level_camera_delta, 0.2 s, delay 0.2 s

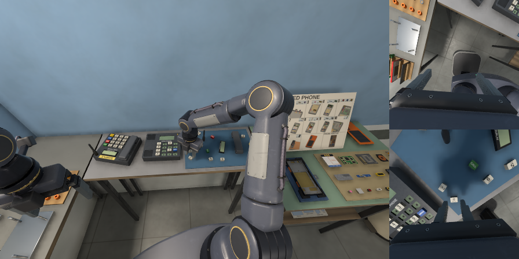R -20 653 461, 0 100 0, 85 0 -53, 30. L -333 413 143, 0 100 0, 93 0 35, 110. Base. Camera 703, 0 72 69, 100 0 0

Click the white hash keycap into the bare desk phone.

R500509501500500500500 L500500500 B500500500
